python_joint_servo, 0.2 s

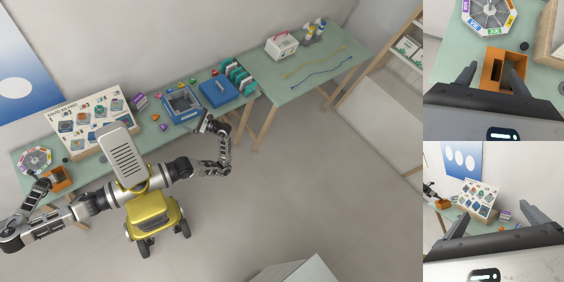R joints -8 49 78 131 -58 80 -32, 276 -344 409, 77 64 -7, 62 -70 36, 110. L joints 38 109 -62 126 -123 36 55, 374 456 98, 58 11 -81, 19 -98 0, 70. Torso joints 435. Base. Camera -418 -54 1509, 41 -27 -87, -43 -90 8
right.servo_j([-0.143, 0.856, 1.358, 2.283, -1.005, 1.403, -0.556])
right.gripper.move(0.110)
left.servo_j([0.660, 1.903, -1.087, 2.205, -2.155, 0.626, 0.952])
left.gripper.move(0.070)
torso.move(0.435)
base.move(0.000, 0.000, 0.000)

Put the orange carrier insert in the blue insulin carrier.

left.servo_j([0.655, 1.868, -1.114, 2.185, -2.214, 0.619, 0.987])
